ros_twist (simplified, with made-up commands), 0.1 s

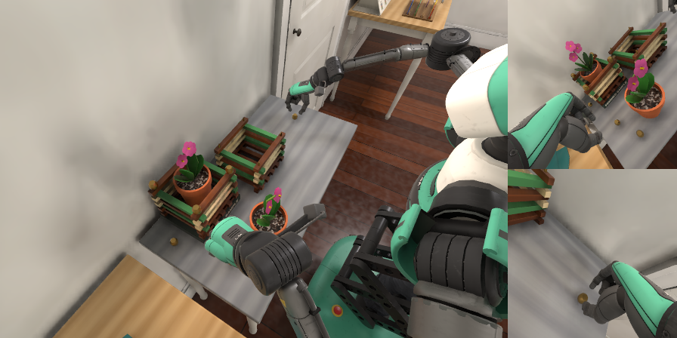R 605 -236 844, 0 0 -100, 97 22 0, 15, tips 15 25 124, 15 68 125, 6 43 74, -10 41 66, -21 39 59. L 381 380 1002, 0 0 -100, -98 17 0, 11, tips 15 -28 124, 15 -66 126, 6 -43 74, -10 -40 66, -21 -39 60. Base. Camera 242 513 1514, 37 -49 -79, -80 -60 0

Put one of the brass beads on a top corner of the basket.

right_twist: {linear: {x: -0.003, y: -0.002, z: -0.069}, angular: {x: 0.00, y: 0.00, z: 0.00}}
right_gripper: {position: 0.015}
right_thumb: {thumb_x: 0.000, thumb_y: 0.000, thumb_z: 0.000}
right_index: {index_x: 0.000, index_y: 0.000, index_z: 0.000}
right_middle: {middle_x: 0.000, middle_y: 0.000, middle_z: 0.000}
right_ring: {ring_x: 0.000, ring_y: 0.000, ring_z: 0.000}
right_little: {little_x: 0.000, little_y: 0.000, little_z: 0.000}
left_twist: {linear: {x: 0.000, y: 0.000, z: 0.000}, angular: {x: 0.00, y: 0.00, z: 0.00}}
left_gripper: {position: 0.012}
left_thumb: {thumb_x: 0.000, thumb_y: 0.000, thumb_z: 0.000}
left_index: {index_x: 0.000, index_y: 0.000, index_z: 0.000}
left_middle: {middle_x: 0.000, middle_y: 0.000, middle_z: 0.000}
left_ring: {ring_x: 0.000, ring_y: 0.000, ring_z: 0.000}
left_little: {little_x: 0.000, little_y: 0.000, little_z: 0.000}
cmd_vel: {linear: {x: 0.000, y: 0.000}, angular: {z: 0.00}}
